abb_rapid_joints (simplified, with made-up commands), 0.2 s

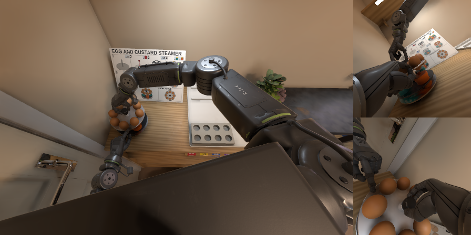R joints 80 3 -99 70 100 -44 -28, 496 152 136, 1 -1 -100, 4 100 -1, 23, tips 11 22 104, 22 57 105, 4 58 104, -8 34 48, -18 33 44. L joints -37 12 -2 126 47 -15 -30, 370 159 67, 56 -30 -77, -78 11 -61, 0, tips 28 -65 79, 24 -93 102, 4 -33 53, -8 -32 50, -19 -32 46. Torso joints 798. Base. Head -15 60. Camera 115 -16 631, 48 -13 -87, -26 -97 0
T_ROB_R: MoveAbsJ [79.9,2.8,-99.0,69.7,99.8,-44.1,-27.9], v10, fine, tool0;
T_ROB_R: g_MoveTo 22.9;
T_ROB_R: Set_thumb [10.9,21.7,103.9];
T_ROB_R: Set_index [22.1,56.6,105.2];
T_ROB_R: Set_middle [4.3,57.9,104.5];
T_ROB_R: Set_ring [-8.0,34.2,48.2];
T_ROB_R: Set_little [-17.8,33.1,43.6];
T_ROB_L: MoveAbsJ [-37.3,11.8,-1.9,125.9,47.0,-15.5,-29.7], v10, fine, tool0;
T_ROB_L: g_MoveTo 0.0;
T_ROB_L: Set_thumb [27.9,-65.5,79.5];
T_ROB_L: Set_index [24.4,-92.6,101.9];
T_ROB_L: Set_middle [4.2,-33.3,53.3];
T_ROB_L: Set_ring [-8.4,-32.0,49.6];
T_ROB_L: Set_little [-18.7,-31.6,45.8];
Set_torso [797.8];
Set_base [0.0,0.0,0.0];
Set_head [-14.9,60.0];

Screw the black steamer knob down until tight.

T_ROB_R: MoveAbsJ [81.5,3.8,-101.9,73.2,94.8,-39.8,-15.5], v80, fine, tool0;
T_ROB_R: g_MoveTo 8.1;
T_ROB_R: Set_thumb [17.6,57.5,86.9];
T_ROB_R: Set_index [17.7,36.8,98.1];
T_ROB_R: Set_middle [4.3,40.0,96.5];
T_ROB_R: Set_ring [-8.1,35.1,47.5];
T_ROB_R: Set_little [-17.8,34.1,42.9];
T_ROB_L: MoveAbsJ [-37.1,11.5,-1.7,125.8,46.7,-16.2,-29.6], v10, fine, tool0;
T_ROB_L: Set_thumb [27.9,-65.3,79.6];
T_ROB_L: Set_index [24.1,-85.2,104.8];
T_ROB_L: Set_middle [4.2,-33.3,53.2];
T_ROB_L: Set_ring [-8.4,-32.1,49.6];
T_ROB_L: Set_little [-18.7,-31.6,45.5];
Set_base [0.1,0.0,0.0];
